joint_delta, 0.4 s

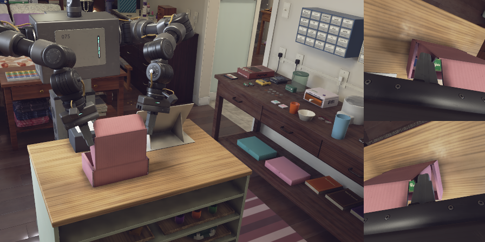R joints 107 17 -112 72 -60 19 -27, 674 -158 174, 20 26 -95, -1 -96 -27, 0. L joints 107 13 -112 72 -56 18 -21, 672 54 175, 20 -26 -95, 2 -96 27, 0. Torso joints 747. Base. Camera 1722 -448 771, -77 47 -43, 49 87 7

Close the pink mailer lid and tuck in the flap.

R499528517583503452539502 L498523518577500451541500 B500500500
